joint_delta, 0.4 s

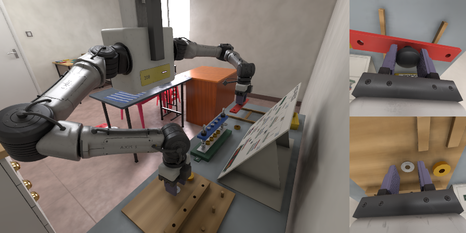R joints 66 61 -87 114 72 -79 52, 438 -307 34, 0 -1 -100, -5 100 -1, 38. L joints 70 70 -84 121 77 -82 51, 411 345 92, 0 0 -100, 0 100 0, 42. Torso joints 310. Base. Camera 676 -587 472, -56 68 -47, 78 62 -4

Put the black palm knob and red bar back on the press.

R499499500499499501500500 L586449537543582403583491 T501 B500500500
